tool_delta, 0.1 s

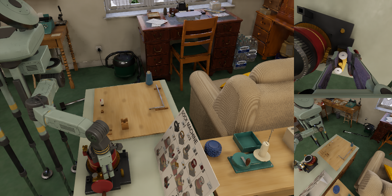R -219 844 621, 0 100 0, 42 0 -91, 23. Base. Camera 942, -3 59 81, 100 5 0

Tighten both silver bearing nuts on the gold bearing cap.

R500500500500500512477 B500500500
